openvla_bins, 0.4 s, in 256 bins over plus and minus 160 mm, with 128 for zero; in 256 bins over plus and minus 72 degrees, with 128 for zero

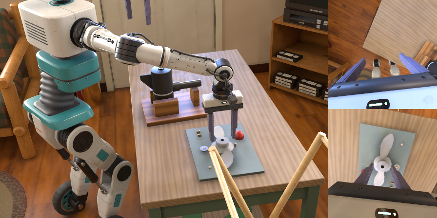R 207 94 1454, 8 85 52, -99 13 -6, 66. L -118 -425 1946, 8 85 52, 67 34 -66, 128. Base. Camera 924, -8 -85 -52

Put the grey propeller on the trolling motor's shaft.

129 140 136 128 128 128 132 128 128 128 128 128 128 255 128 128 128
